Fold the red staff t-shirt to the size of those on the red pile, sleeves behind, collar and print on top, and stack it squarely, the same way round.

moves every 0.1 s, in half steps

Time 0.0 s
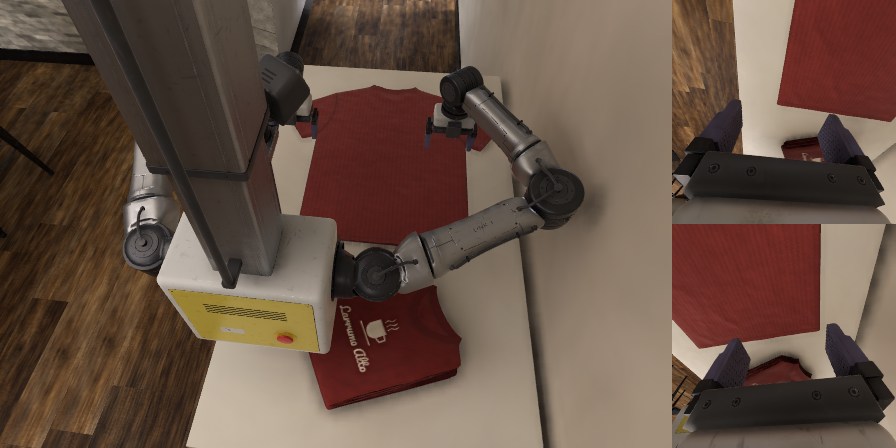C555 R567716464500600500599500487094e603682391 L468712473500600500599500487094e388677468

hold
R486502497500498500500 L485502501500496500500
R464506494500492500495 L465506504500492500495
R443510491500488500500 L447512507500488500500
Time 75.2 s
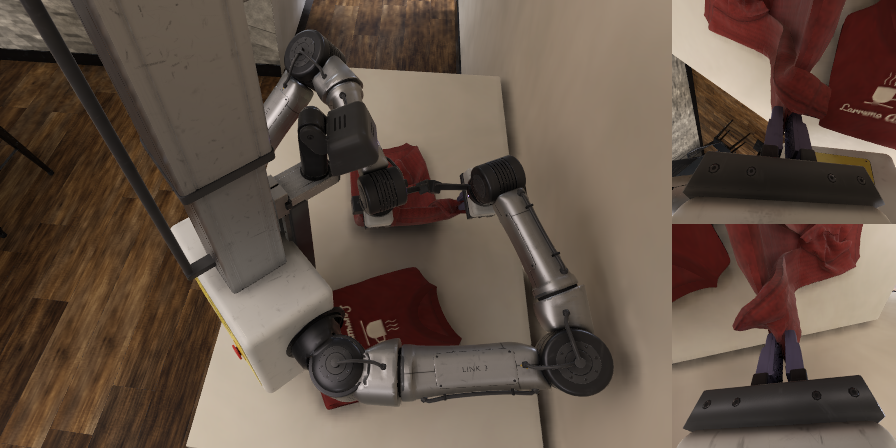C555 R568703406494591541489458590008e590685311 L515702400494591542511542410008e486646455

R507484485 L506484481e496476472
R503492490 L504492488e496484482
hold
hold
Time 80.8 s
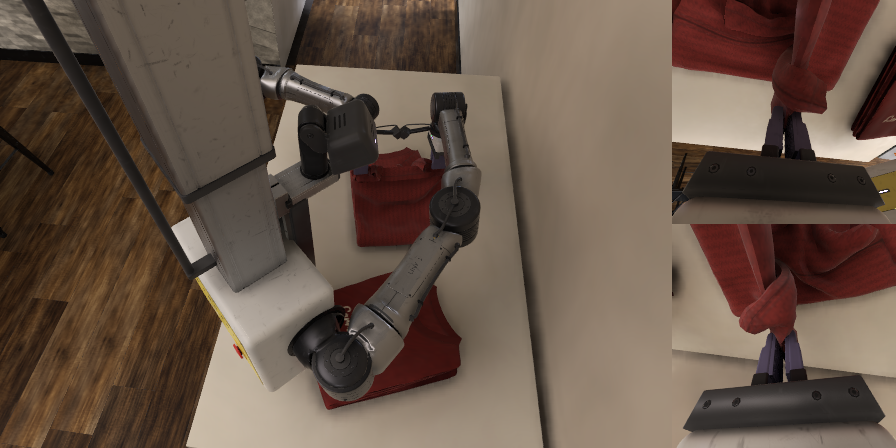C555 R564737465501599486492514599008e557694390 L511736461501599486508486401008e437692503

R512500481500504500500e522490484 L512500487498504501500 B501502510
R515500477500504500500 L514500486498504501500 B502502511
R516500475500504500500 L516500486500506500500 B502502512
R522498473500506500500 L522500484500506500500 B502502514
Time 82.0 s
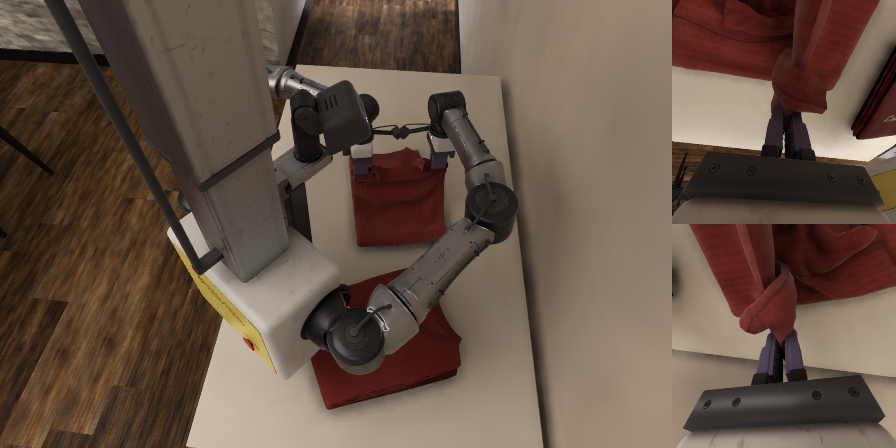C555 R564737465501599486492514599008e574692390 L511737461501599486508486401008e437690502

R530500455498508501500 L528500473500510500500 B504503524
R532498452498510501500 L529500470499510498500 B504503524
R533500450500510500500 L531500469499510498500 B505503524
R532500452500510500500 L529500470500508500500 B505503524
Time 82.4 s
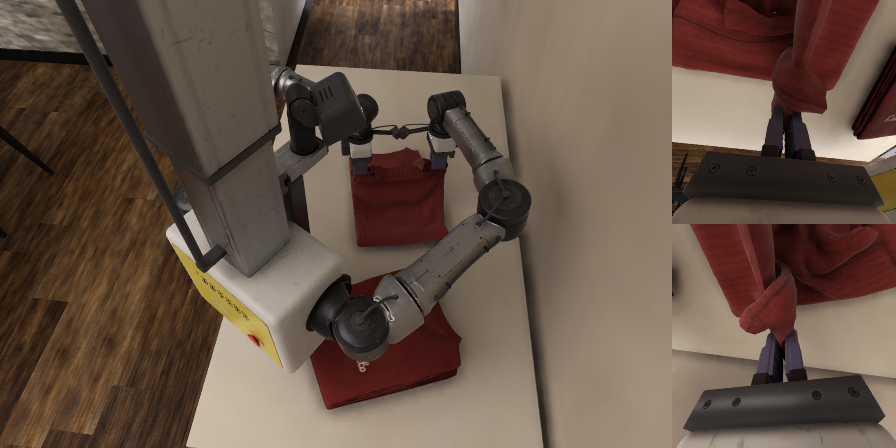C555 R564737465501599486492514599008e581691391 L511737461501599486508486401008e436689501

R532500454500510500500 L531500469498508501500 B505504525
R530500453498510501500 L528500471498510501500 B505503525
R528500454498508501500 L526500471500510500500e537494491 B505503524
R530500455500508500500 L529500470500510500500e540488487 B504503523
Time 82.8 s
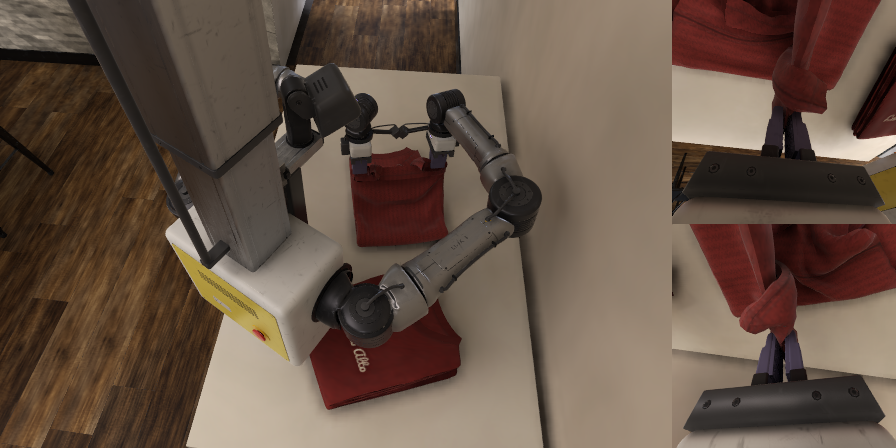C555 R564737465501599486491514599008e586691393 L511737461501599486508486401008e435689500

R528500456500510500500e528492454 L528500471500508500500e537496491 B505502523
R528500456500510500500 L526500473500508500500e535500491 B505502522
R528498460500508500500 L527498475500508500500 B504503521
R524502461498508501500 L523500477500508500500 B504502520
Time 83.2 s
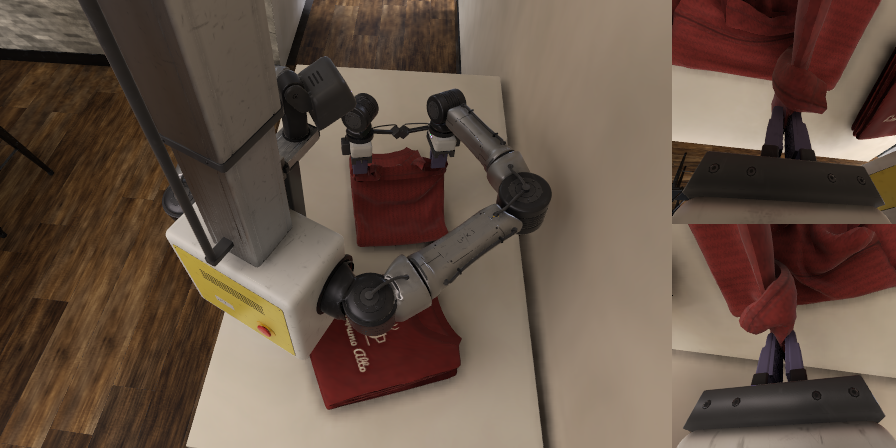C555 R564737465501599486491514599008e591690395 L511736461501599486508486401008e435688499

R520500463498508501500 L520500478500508500500 B504501520
R523498464500506500500 L522500479499506498500 B504502518
R521500469500506500500 L520500480499506498500 B503502516
R516502473500506500500 L515500482500506500500 B503501515
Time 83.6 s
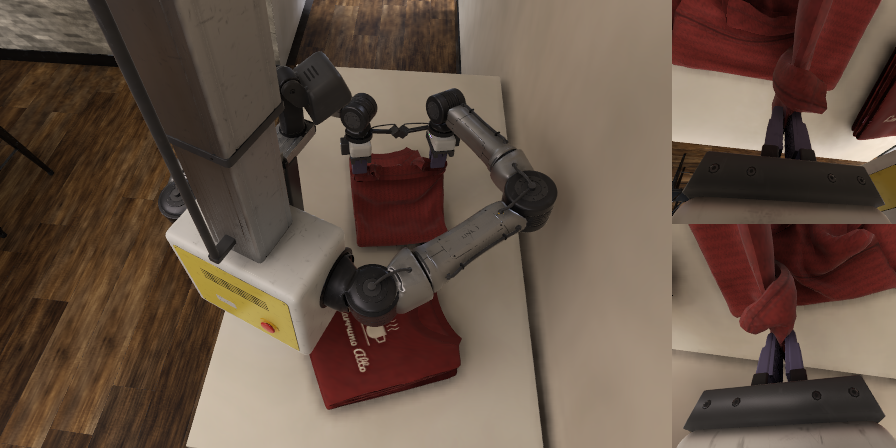C555 R563737466501599486492514599008e594691396 L510737461502599486508486401008e434688498

R516500473498506501500 L515500482500506500500 B503501514
R517498477 L516500486500504500500 B503501512
R512500481500504500500 L513500489500504500500 B502501510
R510500486 L510500492498504501500 B501501509
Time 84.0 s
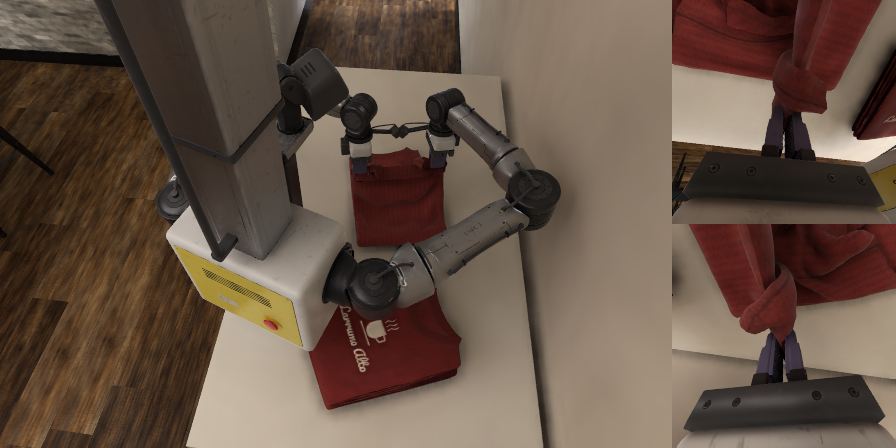C555 R563737466501599486491514599008e597691398 L510737461501599486508486401008e434688497

R509500488500502500500 L506500493 B500500507
R505500492500502500500 L504500494500502500500 B500499505
R504500494 L505498496 B500500503
hold
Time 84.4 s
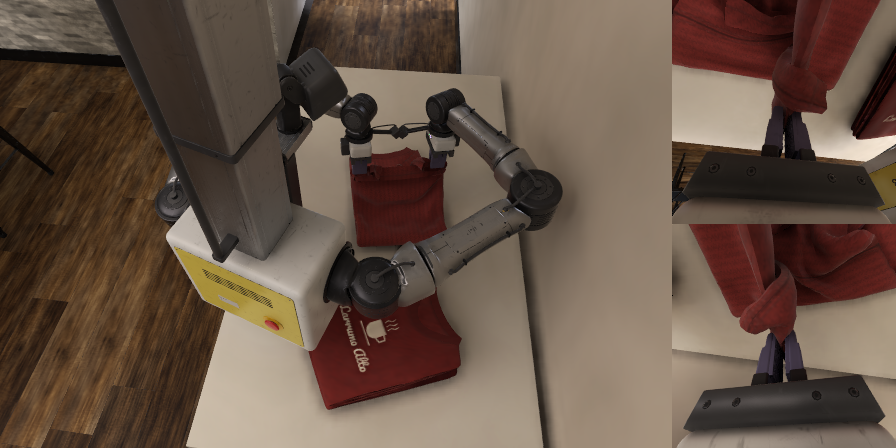C555 R564737465501599486491514599008e597691398 L510737461501599486509486401008e433688497

R498500501
hold
hold
hold
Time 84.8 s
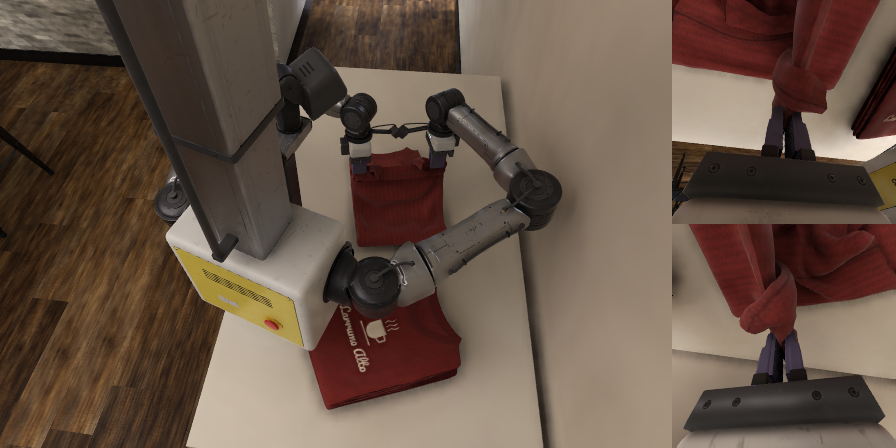C555 R563737465501599486491514599008e597691398 L510736461501599486509486401008e433688497

hold
hold
hold
hold
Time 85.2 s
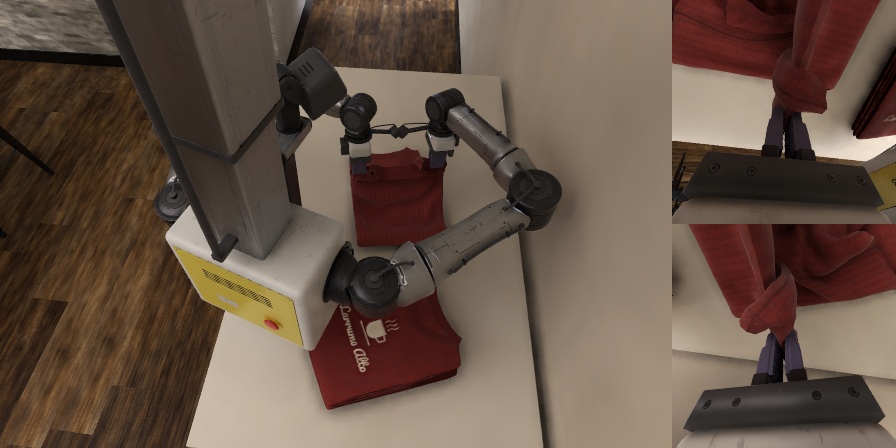C555 R563737466501599486491514599008e597691398 L510736461501599486509486401008e433688497

hold
hold
R500500511498500501500 L500500511498500501500
R501500519496500499500 L501500521496500499500
R501500525 L500500528496500499500
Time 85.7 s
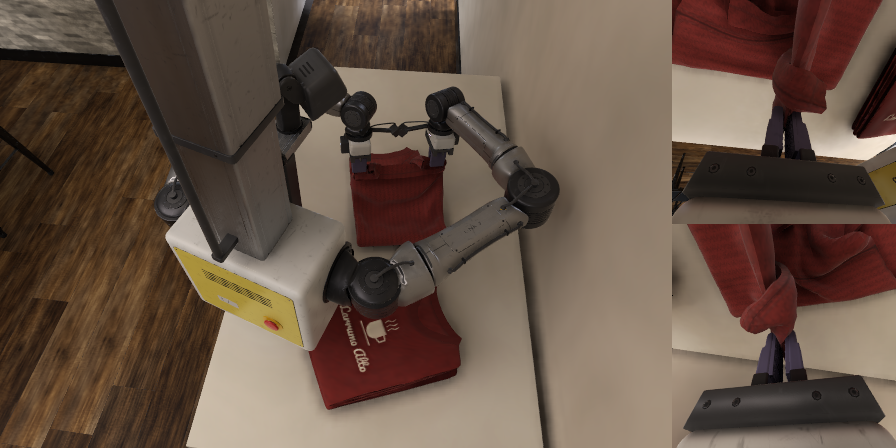C555 R563737467501599485491515598008e596691400 L510737463501599485509485402008e432689497

R500500530496502499500 L498500530496502499500
R499502532496502499500 L499502532496502499500
R500502534495500498500 L500504534496500499500
R500502534493500498500 L499504537494500500500
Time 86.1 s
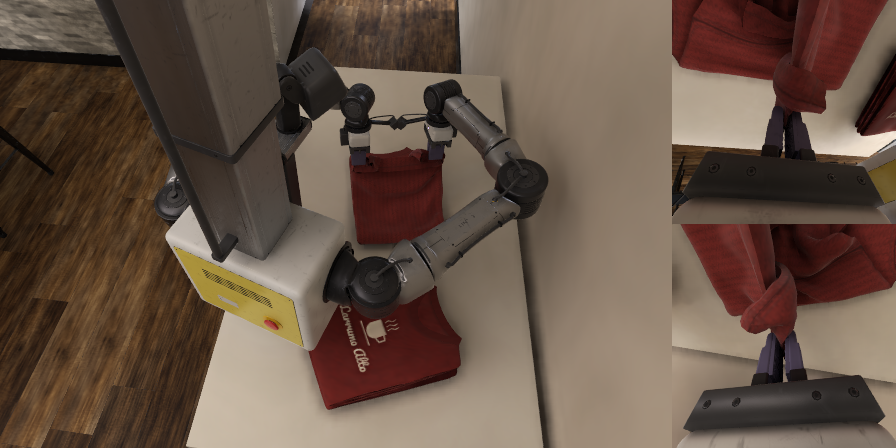C555 R563737474501598482492518598008e592692407 L510737470502598482508481402007e430692498

R499504537493502498500 L499504537494500500500
R497508539493502498500 L497508539493500498500
R497512539493500498500 L498512541493500498500
R495518540492500501500 L496518542491500499500
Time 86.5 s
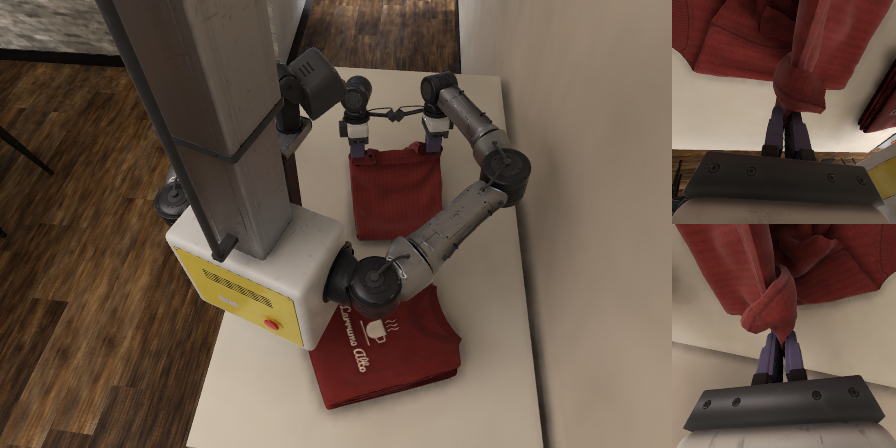C555 R563738483502597476493524597008e586693415 L510739479502597476508476403007e427695499

R497522539491500499500 L497520539491500499500
R497524537491500499500 L497526537491500499500
R496528536491500499500 L498528535491500499500e494518502
R497534533491500499500 L497532533492500501500
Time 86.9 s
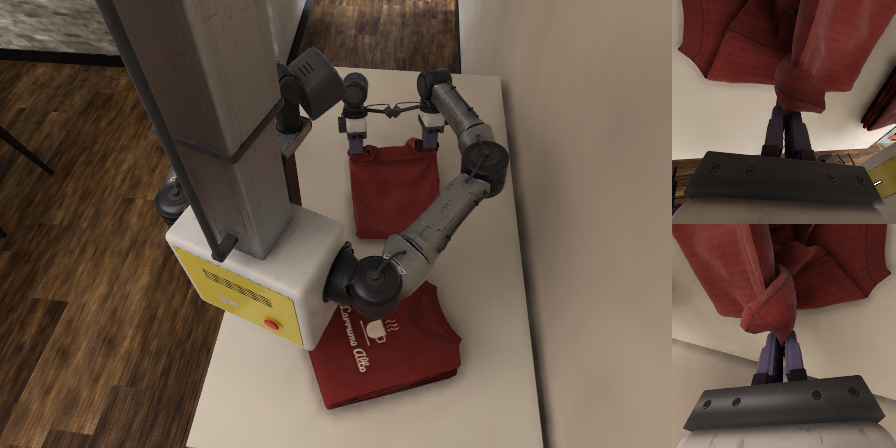C555 R562744491502595469493531595008e577697425 L509744487503595470507469405007e426700499

R497536533493498498500e456516537 L497536533492500501500
R498540529493500498500 L498540529491500499500
R499540526493500498500 L498542524493500498500
R499542522493500498500 L497540522493500498500
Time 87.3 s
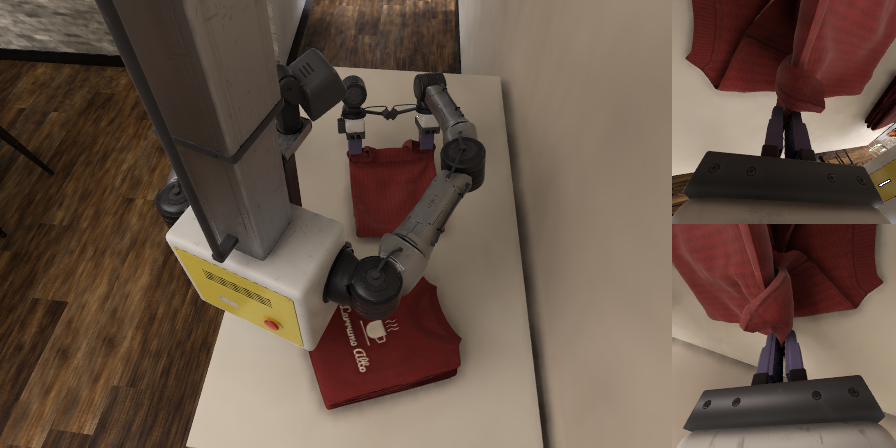C555 R562752497503593464493536593007e568702433 L508752493503593464507464407007e426706500

R499540520494500500500 L499540520494500500500
R499536515494500500500 L499536515494500500500
R498534513496500499500 L500534513496500499500
R498534513496500499500 L500534511496498499500
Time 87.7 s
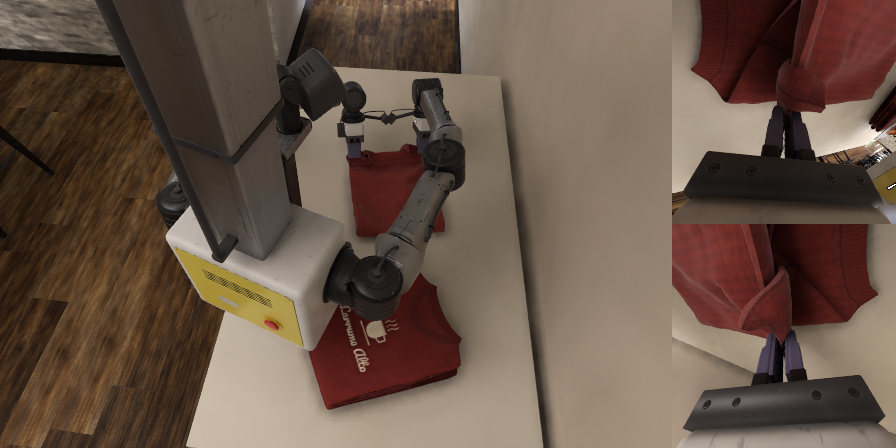C555 R561759500503592460493540591007e559708438 L508759496503591460507460409007e427712499

R500532511495500498500 L500532511496500499500e506512498
R499528509495500498500 L499528509496500499500
R500524506 L500524506
R499514503 L499516503
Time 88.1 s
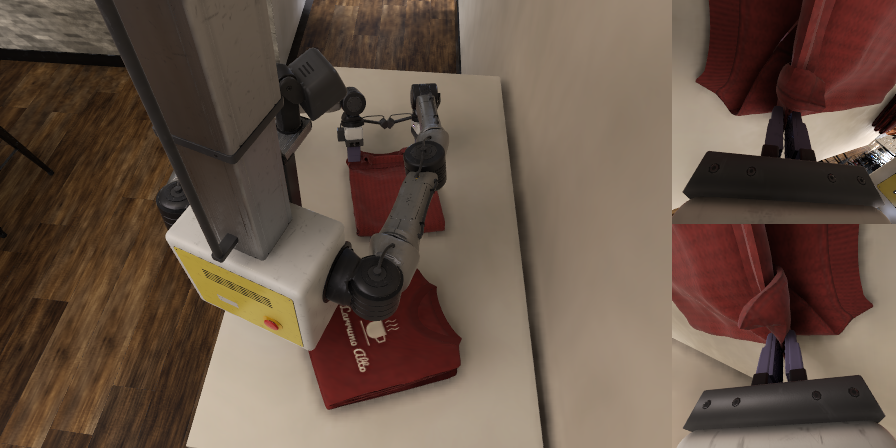C555 R561766502503590457493543590007e550713442 L508766498503590457507457410007e428715499

hold
hold
R501500502
R501500502498500501500
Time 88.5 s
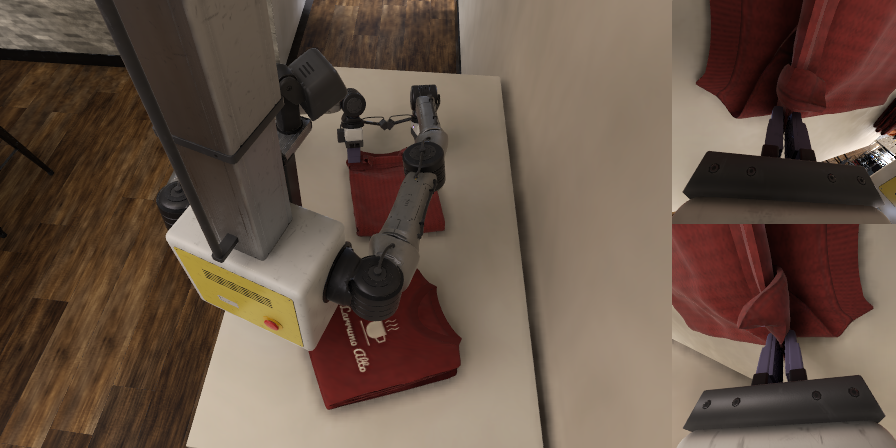C555 R561767503503590457494543590007e549714442 L508767499503590457507457410007e428715499

L500500500498500501500
hold
hold
hold
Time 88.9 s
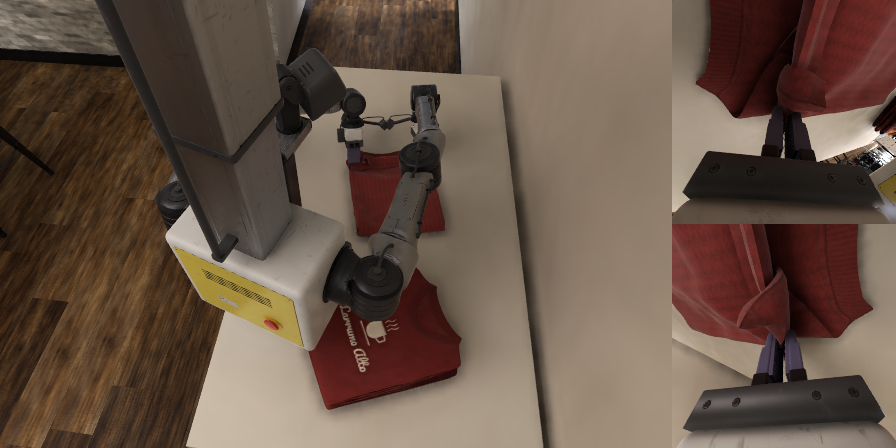C555 R561767503503590456493544590007e547714443 L508767499503590456507456410007e428715499

hold
hold
hold
hold
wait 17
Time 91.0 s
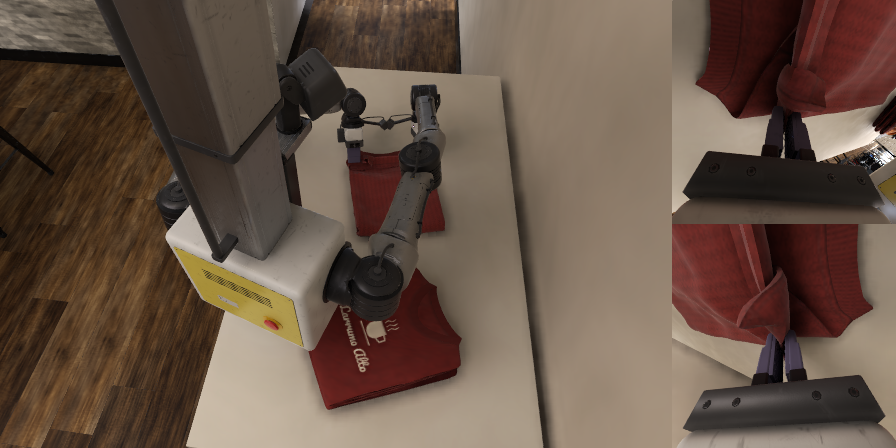C555 R561767503503590456493544590007e548714443 L508767499503590456507456410007e428715499

R500500500504498501506 L500498500504500499506
R500498500506498500519 L500498500506500500520
R504496499508500499500 L502496499508500499500
R502498499509500501531 L502498499509500501527
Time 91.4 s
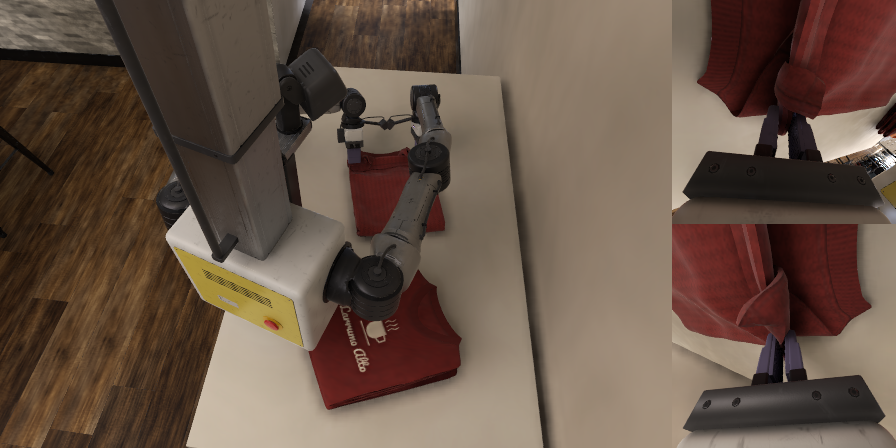C555 R561767503504592460493540591010e554712441 L508767498503592460507460409021e427714499

R500500500511500502500 L500498500511500500500
R498500501513500502531 L500500500513500502521
R500498500515500501500 L501500502515500501500
R501498502518500502525e540482477 L501500502517500500515
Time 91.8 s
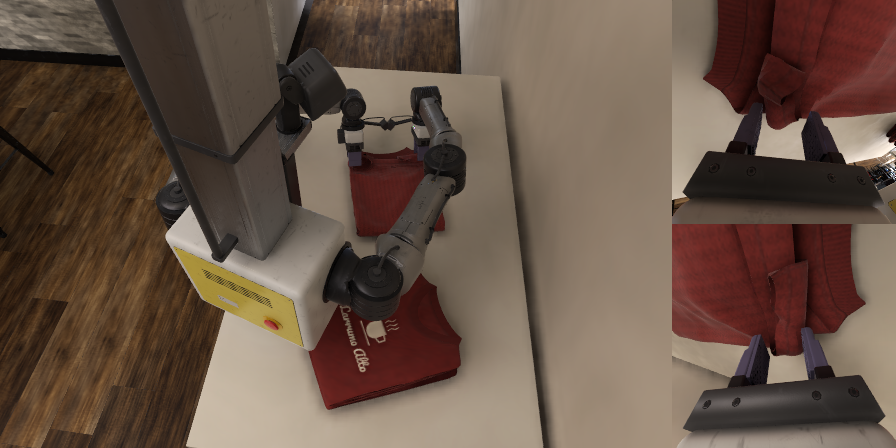C555 R561767503503595469492531595046e562710436 L508767499503595469507469405051e427712499

R501500502518500502500 L501498502517500500500
R499502503518500502500 L499500503518500502504
R498504507518500502500 L498502507518500502500
R498504511518500502500 L498504513518500502500
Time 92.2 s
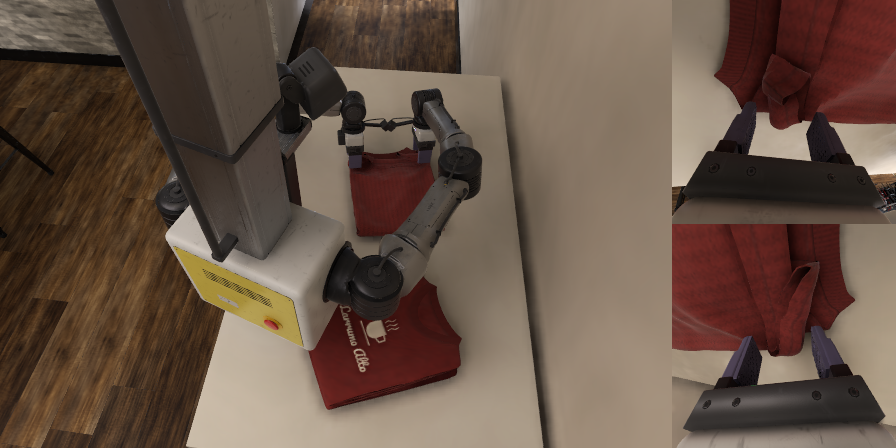C555 R561767504502598482492518598062e569708432 L508767499502598482508482402064e427709499

R499504520518500502500 L499506520518500502500
R498504524518500502500 L500506523518500502500
R499504526515500501500 L497502527515500501500
R498502530513500502500 L496500531513500502500
